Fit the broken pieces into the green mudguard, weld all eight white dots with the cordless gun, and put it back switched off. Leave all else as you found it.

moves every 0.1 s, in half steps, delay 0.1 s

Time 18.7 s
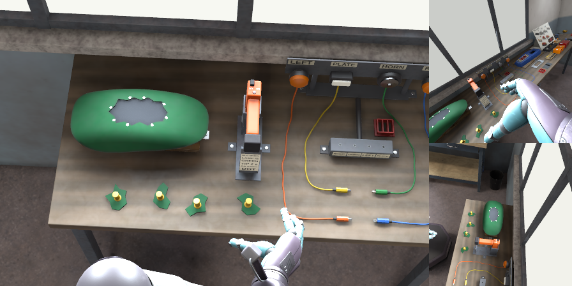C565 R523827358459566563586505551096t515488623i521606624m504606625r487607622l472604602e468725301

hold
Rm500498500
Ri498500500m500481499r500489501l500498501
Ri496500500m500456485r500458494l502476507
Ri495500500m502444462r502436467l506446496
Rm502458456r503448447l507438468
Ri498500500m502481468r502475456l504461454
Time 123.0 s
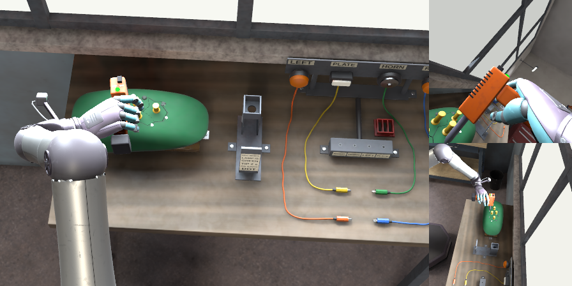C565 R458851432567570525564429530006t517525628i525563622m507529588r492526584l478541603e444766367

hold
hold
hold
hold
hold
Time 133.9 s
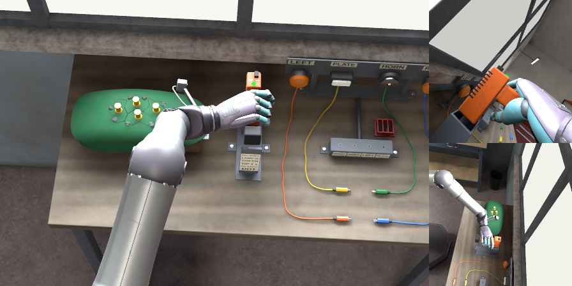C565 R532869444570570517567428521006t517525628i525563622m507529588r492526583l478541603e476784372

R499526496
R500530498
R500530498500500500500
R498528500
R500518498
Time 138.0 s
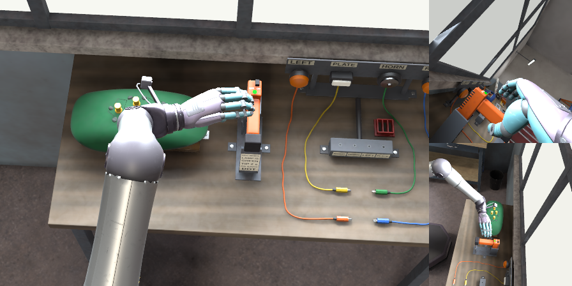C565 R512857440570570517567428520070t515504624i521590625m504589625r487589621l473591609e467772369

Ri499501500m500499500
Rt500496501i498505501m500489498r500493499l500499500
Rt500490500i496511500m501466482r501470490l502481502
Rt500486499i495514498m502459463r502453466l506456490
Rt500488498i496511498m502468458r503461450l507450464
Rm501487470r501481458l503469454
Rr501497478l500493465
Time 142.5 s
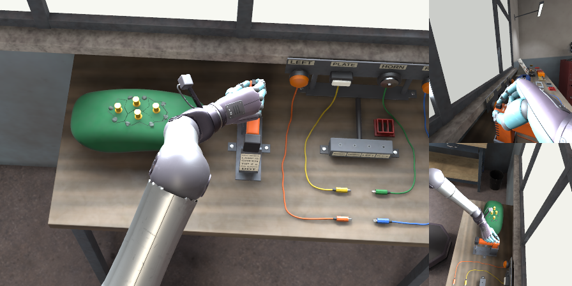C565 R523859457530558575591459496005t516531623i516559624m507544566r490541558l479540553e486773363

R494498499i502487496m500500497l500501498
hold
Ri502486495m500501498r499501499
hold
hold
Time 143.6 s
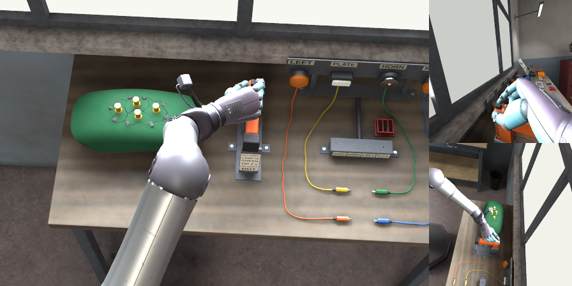C565 R524859457530558575591459496012t516526624i516564625m507544563r491542557l478541552e486773363

Rt499492500i499507500m500499504r500499506
Rt499497500m500500506r500499504l501499505
Rt500501500m499500506r500499503
Rm499500506r500500502l500500504
R500498498i500501500m500500502r500500502l500500502
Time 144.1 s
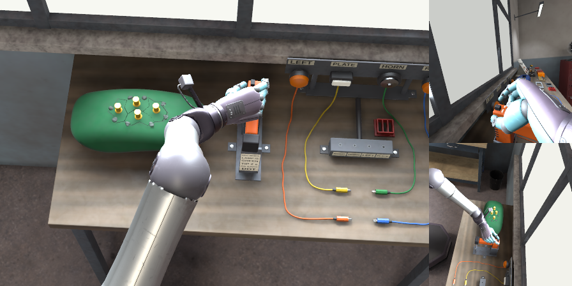C565 R524859457530558575591459495020t515522624i515571625m506544572r490540563l479539558e486773363

R500490498m500500502r500500502l500500502
R500478498m500500502r500500502
R499456496500500502500
R500436490499498504500
R500418471498490511500
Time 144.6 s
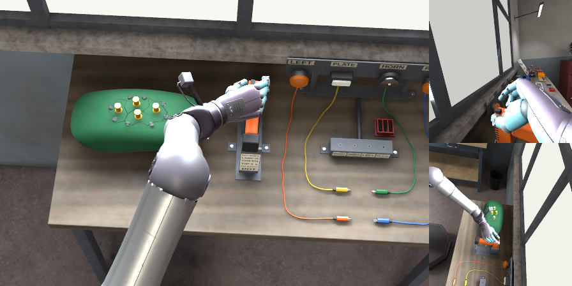C565 R524854457529559576591460496020t515522624i515572625m506543574r490540565l479539560e486769361

R502408446496480519500
R502410413495466532500
R503416382493456543500e542374334
R503426364491448549500
R501434362491446549500e547412306
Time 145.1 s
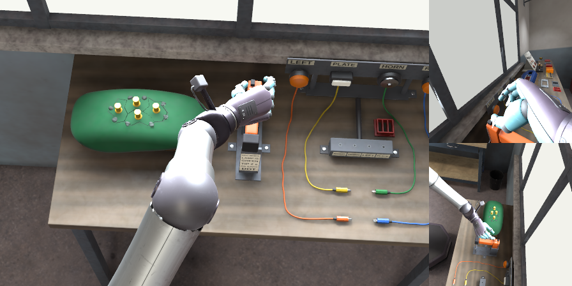C565 R524837442501564577596479516020t515522624i515572625m506543574r490540566l479539560e491747337

R499448381491454541500
R497464408491464531500
R497480443
hold
R499494488
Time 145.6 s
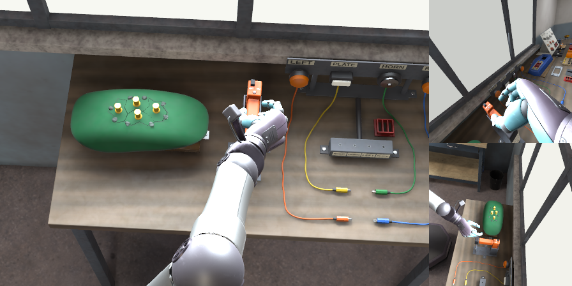C565 R522830425471564571592499538020t515522624i515572625m506543574r490540566l479539560e498740313

R499496494500498502500
R499498496
hold
hold
hold
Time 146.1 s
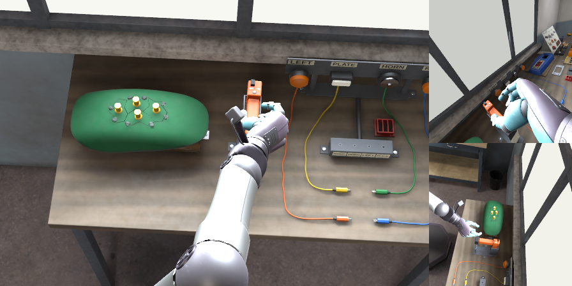C565 R522830424470564571592500539020t515522624i515572625m506543574r490540566l479539560e499740311

hold
hold
hold
hold
hold
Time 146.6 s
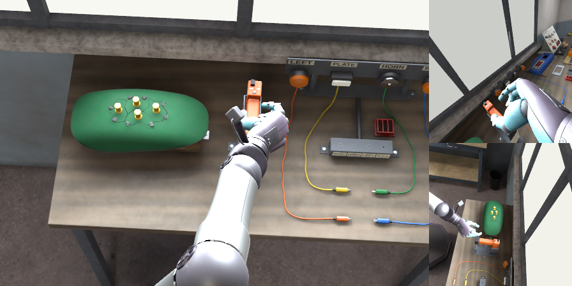C565 R522830424470564571592500539020t515522624i515572625m506543574r490540566l479539560e499740311

hold
hold
hold
hold
hold
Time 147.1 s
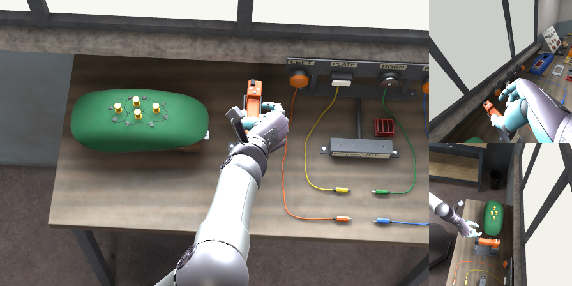C565 R522830424470564571592500539020t515522624i515572625m506543574r490540566l479539560e499740311

done
